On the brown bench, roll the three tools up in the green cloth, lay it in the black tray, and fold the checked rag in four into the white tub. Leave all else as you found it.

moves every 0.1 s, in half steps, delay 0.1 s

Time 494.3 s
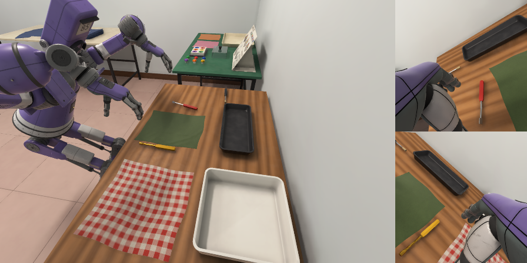C541 R433588377500600500600500503096t515488623i521606624m504606625r487607622e342549342 L447590473500600500400500497096t515512623i521394624m504394625r487393622e403564543

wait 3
R500502500e499494498 L500502500e499496502
Re499490498 Le499494502
Re501488498 Le499492502
Re501488498 Le499492502
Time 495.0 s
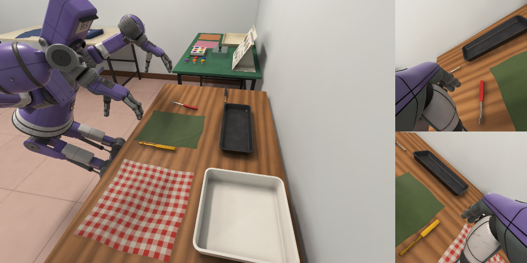C541 R433588377500600500600500503096t515488623i521606624m504606625r487607622e342548342 L447589473500600500400500497096t515512623i521394624m504394625r487393622e403563543

Re501484496 Le497488503
Re501482496 Le497488503
Re501480496 L500502500e497486503
Re501480496 Le497486503
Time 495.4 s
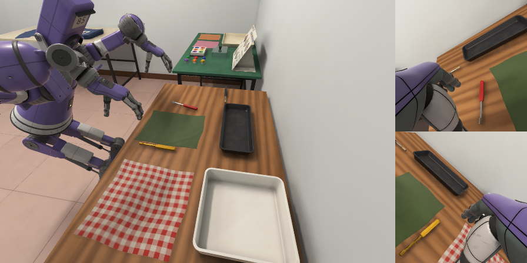C541 R433588377500600500600500503096t515488623i521606624m504606625r487607622e342545341 L447590473500600500400500497096t515512623i521394624m504394625r487393622e403560543

R500502500e501476496 Le497484503
Re503474495 Le497482503
Re503474495 Le497480503
Re503472497 Le497480503
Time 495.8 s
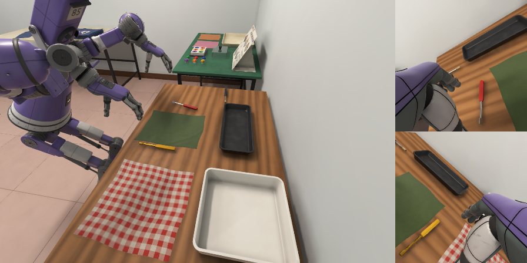C541 R433589377500600500600500503096t515488623i521606624m504606625r487607622e343540340 L447590473500600500400500497096t515512623i521394624m504394625r487393622e402557544

Re505472496 Le497482503
Re505472495 Le497480503
Re507470496 L500502500e497478503
R500502500e507470496 Le497476503
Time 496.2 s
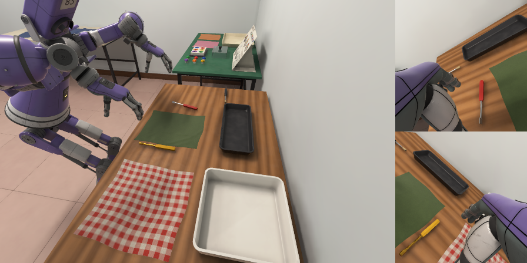C541 R433589377500600500600500503096t515488623i521606624m504606625r487607622e344533339 L447590473500600500400500497096t515512623i521394624m504394625r487393622e401552545

Re507472496 Le496478501
Re507472496 Le496478501
Re509474495 Le496478501
Re509472495 Le496478499
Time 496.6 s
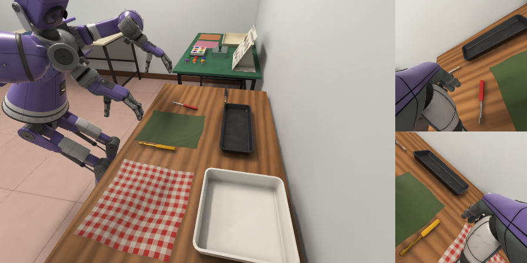C541 R433589377500600500600500503096t515488623i521606624m504606625r487607622e345527338 L447590473500600500400500497096t515512623i521394624m504394625r487393622e400547545

Re511472495 Le496478499
Re511472495 Le494474500
Re512472497 Le493472498
Re512474497 Le493474498
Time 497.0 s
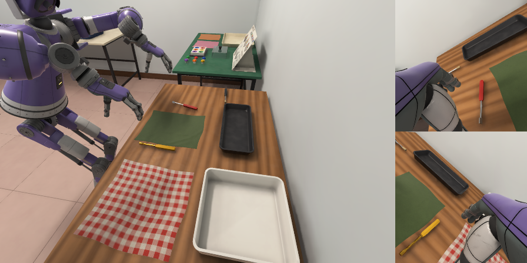C541 R433589377500600500600500503096t515488623i521606624m504606625r487607622e347521337 L447590473500600500400500497096t515512623i521394624m504394625r487393622e399542545

Re512474497 Le493474496
Re512468499 Le490470494
R500500500e515466502 L500500500e488470495
Re513470503 Le490474494
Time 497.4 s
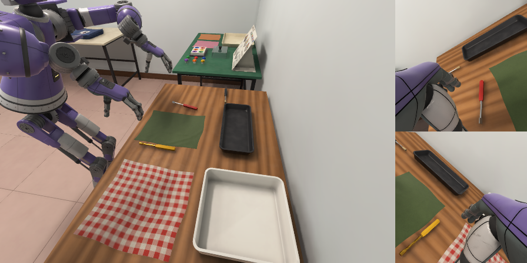C541 R433589377500600500600500503096t515488623i521606624m504606625r487607622e350514337 L447590473500600500400500497096t515512623i521394624m504394625r487393622e397536544

Re509474504 Le490478494
Re507480504 L498500501e493482496
R500496500e505480503 Le493482496
Re505484503 L500498500e493488496
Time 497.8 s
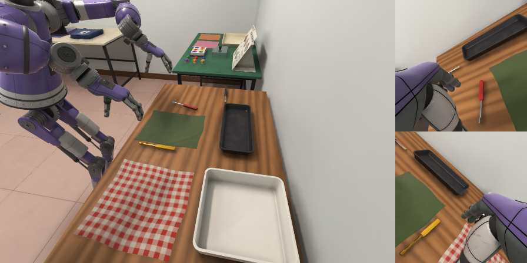C541 R433589377500600500600500503096t515488623i521606624m504606625r487607622e353508338 L447590473500600500400500497096t515512623i521394624m504394625r487393622e395530543

R500494500e505484503 Le493488496
Re502492501 L500498500
hold
hold
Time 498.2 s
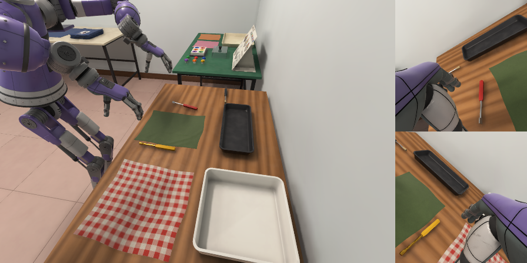C541 R433589377500600500600500503096t515488623i521606624m504606625r487607622e354505338 L447590473500600500400500497096t515512623i521394624m504394625r487393622e394528542

hold
hold
hold
hold
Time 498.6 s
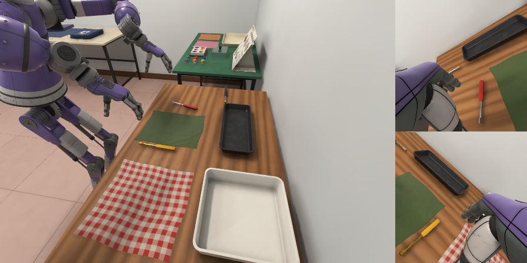C541 R433589377500600500600500503096t515488623i521606624m504606625r487607622e354505338 L447590473500600500400500497096t515512623i521394624m504394625r487393622e394528542

L500498500 B501500499
B509499496
B521496491
B533494485
B544492480
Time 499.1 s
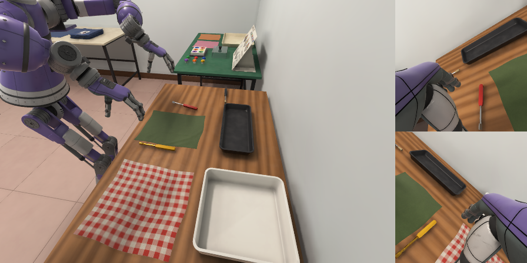C541 R437588374500600500600500501096t515488623i521606624m504606625r487607622e356505337 L453589470500600500400500499096t515512623i521394624m504394625r487393622e399528540

B552490476
R504500499 B557489473
B560488471
B562488471
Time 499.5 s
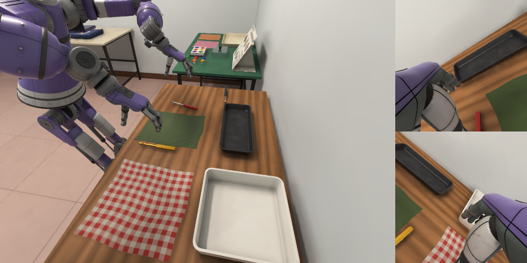C541 R454588361500600500600500494096t515488623i521606624m504606625r487607622e370505331 L478590455500600500400500506096t515512623i521394624m504394625r487393622e427528531

B558489474
B552490476
B543491479
B534493484
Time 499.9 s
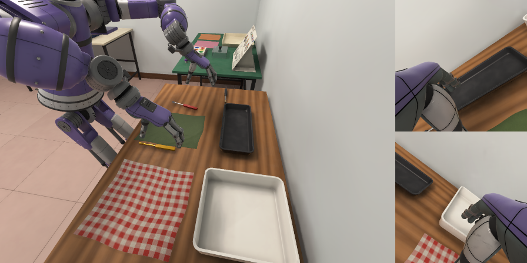C541 R472589346500600500599500486096t515488623i521606624m504606625r487607622e385505322 L503590438500600500401500514096t515512623i521394624m504394625r487393622e459528517

B523496489
B510499495
hold
hold
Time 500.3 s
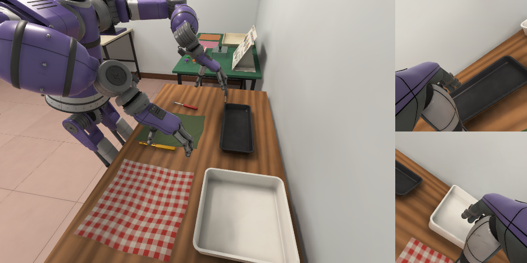C541 R478589340500600500599500483096t515488623i521606624m504606625r487607622e391505318 L511590431500600500401500517096t515512623i521394624m504394625r487393622e472528510

hold
hold
hold
hold
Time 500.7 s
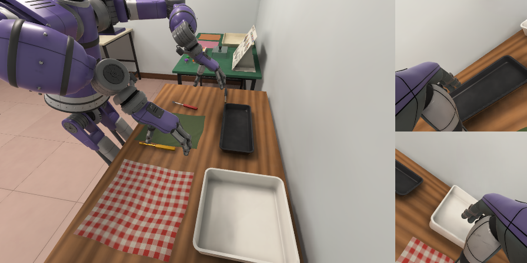C541 R477588340500600500599500483096t515488623i521606624m504606625r487607622e391505319 L510590432500600500401500517096t515512623i521394624m504394625r487393622e471528510

hold
hold
hold
hold
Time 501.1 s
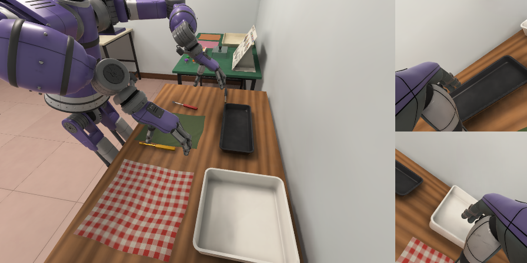C541 R477588340500600500599500483096t515488623i521606624m504606625r487607622e391505319 L510589432500600500401500517096t515512623i521394624m504394625r487393622e471528510

R497500497
R491504490499500502500
R482508478495498504500e482514495
R470514467493496506500e466522491
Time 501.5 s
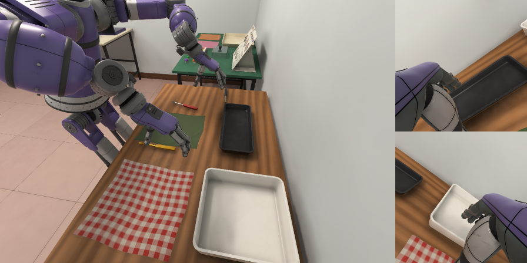C541 R475589339499600499599501483096t515488623i521606624m504606625r487607622e390505318 L510590432500600500401500517096t515512623i521394624m504394625r487393622e471528510

R459522464494494510500e458532489
R452530468495490512500e456542489
R448542477495484514500e454554490
R448550493498476515500e457566493
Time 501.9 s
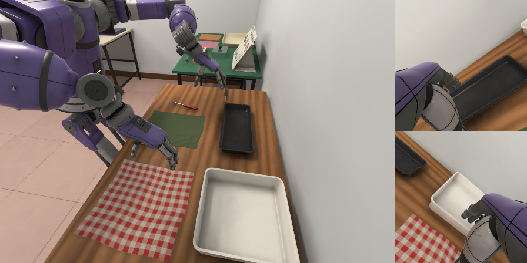C541 R467594332493600495599506488096t515488623i521606624m504606625r487607622e381513316 L510590432500600500401500517096t515512623i521394624m504394625r487393622e471528510

R450562516502466516500e464580491
R461564540506458515500e477586498
R472564566509450512500e489594505
R485558589512442507500e507594509
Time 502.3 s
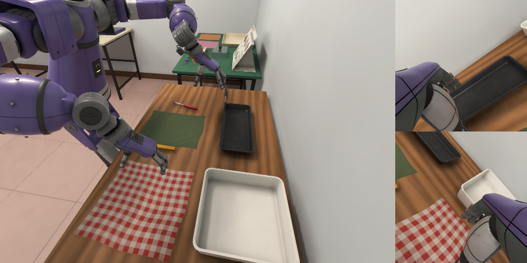C541 R455609337482598494597519517096t515488623i521606624m504606625r487607622e374529315 L510590432500600500401500517096t515512623i521394624m504394625r487393622e471528510

R500544606515434502500e524590512
R505540617514428498500e540586516
R513526617512428492500e548572518
R515512614513428488500e553560521
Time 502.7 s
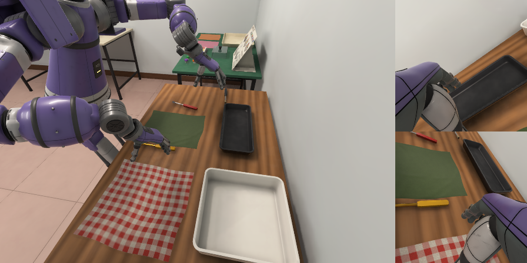C541 R455618361485599495575515564096t515488623i521606624m504606625r487607622e378549317 L510590432500600500401500517096t515512623i521394624m504394625r487393622e471528510

R512504605513434486500e554548523
R510500590509442487500e551536519
R508498573507454488500e544524517
R504496553506466490500e530516512
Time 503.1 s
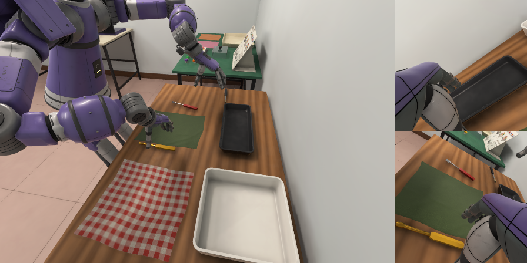C541 R458619383496600498538504593096t515488623i521606624m504606625r487607622e390560322 L510590432500600500401500517096t515512623i521394624m504394625r487393622e471528510

R502496531504478493500e519508509
R501498512
hold
R500500500
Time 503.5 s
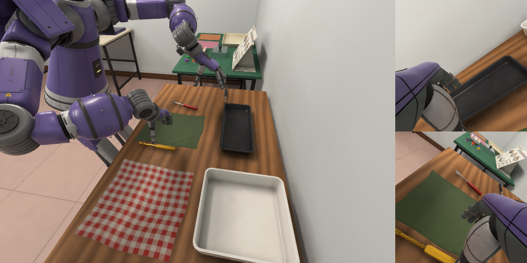C541 R459618388500600500525500597096t515488623i521606624m504606625r487607622e395563324 L510589432500600500401500517096t515512623i521394624m504394625r487393622e471528510

hold
Rt500501500i500499500m500499500r500499500 Lt500499500i500501500m500501500r500501500
R500506500t500506501i500494501m500493500r500493500 L497504503500496500500t500494501i500506501m500507500r500507500
R500514500t500511501i500489501m500488500r500488500 L494508510500492500500t500489501i500511501m500512500r500512500
R500526500t500515501i500486501m500488500r500488500 L489516520500486500500t500485501i500514501m500512500r500512500
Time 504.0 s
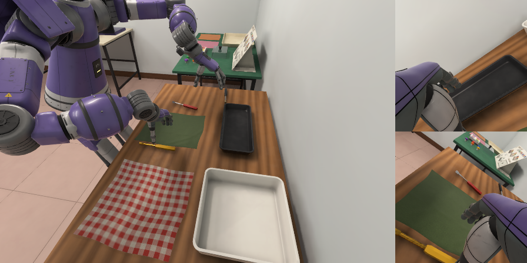C541 R459619389500600500525500597096t515492624i521602625m504602625r488602622e395563324 L509590432500600500401500515095t515508624i521398625m504398625r488397622e471528510

R500536500t500513500i500488500m500488500r500488500 L483526528500476500500t500487500i500512500m500512500r500512500
R498534501t500512500i500489500m500488500r500488500 L478534535500468500500t500497500i500501500m500501500r500506500
R500524500t500512500i500489500m500488500r500488500 L476538540500466500500t500486500i500508500m500506500r500506500
R500514500t500506500i500495500m500490500r500494500 L474540540500464500500t500497500i500503500m500503500r500502500
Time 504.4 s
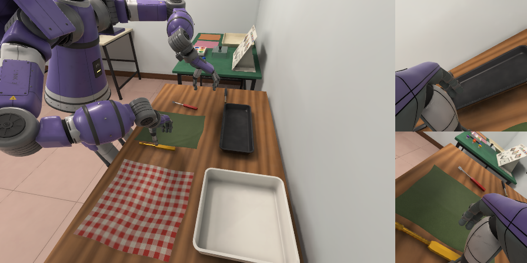C541 R459626389500600500525500597063t515508624i521586625m504587625r488587622e394566325 L505596439500600500400500495072t515496624i521409626m504408625r488410622e471532512

Rt500505500i500495500m500495500r500495500 L472540543500462500500m500505500r500503500e497522505
Rt499500500i500499500m500499500r500497500 L474538542502464499500m500503500
Rt500512499i500492499m500497499r500497500 L472540543502464501500
Rt500502500i500498500m500499500 L472540543501464502500
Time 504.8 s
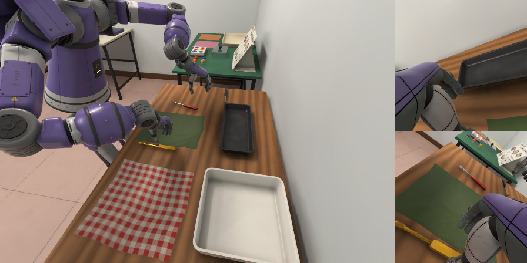C541 R459627389500600500525500597052t515513624i521580626m504580625r488580622e394566326 L499605448500600500405500468063t515492624i521414626m504414625r488413622e470537513

Rt501511498i500493499m500496499 L474540542500464500500
Rt500496500i500502500m500500501 L473544545500464500500
R500500500501500502500 L470550550500464500500e489530511
L467558553502466499500e485532514
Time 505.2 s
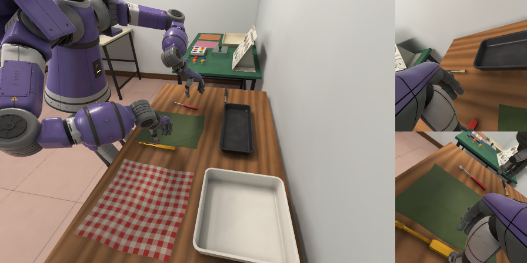C541 R459627389500600500525500597039t515522623i521575625m504577625r488579622e394566326 L494613457500600499416500446063t515492624i521414626m504414625r488413622e468544516

L467560553502470499500e482534517
L472550543501476502500
L481534528501486502500
L491516513500494500500
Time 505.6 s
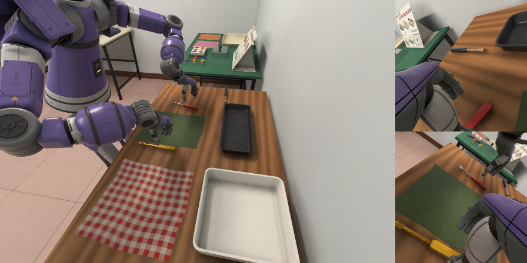C541 R459627389499600500525500597047t515516624i521578625m504578626r488579622e395566326 L486626468500600500431500427063t515492624i521414626m504414625r488414622e464551519

hold
hold
L502512499500500500500t500499500i500501500m500501500r500501500
L503528497500498500500t500493500i500506500m500507500r500507500
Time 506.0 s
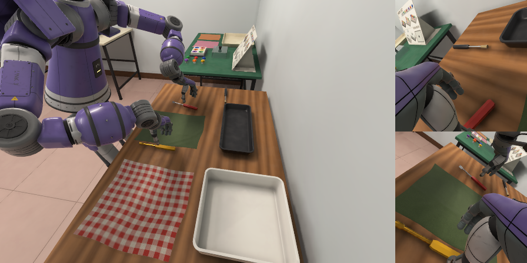C541 R459627389499600500525500597047t515516624i521578625m504578626r488579622e395566326 L486627469500600500433500426063t515492624i521414626m504414625r488414622e463552520

L503542497t500495500i500507500
L501546498500498500500t500489500m500503500
L501544498t500499500i500501500m500502500e500518485
L500536500t500497500i500505500m500504500r500504500
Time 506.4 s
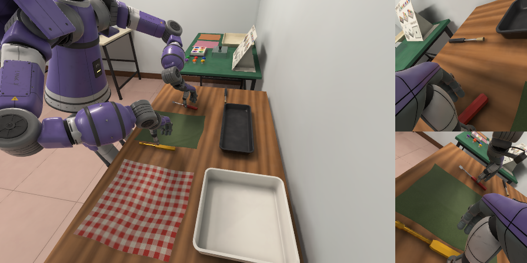C541 R459627389499600500525500597047t515516624i521578625m504578626r488579622e395566326 L486637469500600500434500425049t515484624i521420626m504420625r488420622e463557518

L500528500t500492499i500507499m500504499
L500524500t502475494i500515497m500508498
L500514500t500499500i500501500m500501500
Lt500504501i500497501m500500501
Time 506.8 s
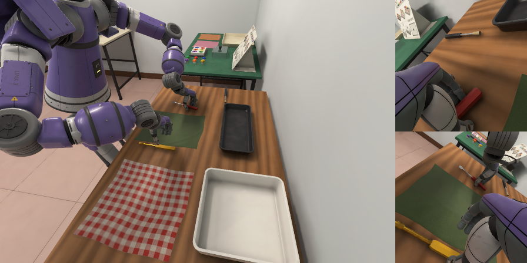C541 R459627388500600500525500597047t515516624i521578625m504578626r488579622e395566326 L487642469500600500434500425029t516472622i521430624m504426624r488424622e462560516

R500500500 Li500492502m500497502
Lt499511502i500492502
Lt499503501i500499501m500501501r500503500
L498506501t499495501i500507501m500507501r500508500
L498504501t500490500i500511500m500512500r500512500
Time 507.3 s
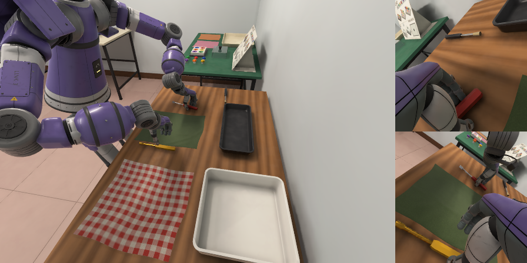C541 R458627388499600500525500597047t515516624i521578625m504578626r488579622e394566326 L487642469501600500434500425035t515477624i521428625m504426625r488424622e462560516

Lt500489500i500513500m500512500r500512500
Lt501494498i500507498m500503499
Lt502480493i500514495m500505497r500507500
L496506499t504468485i499521491m500508496r500504500
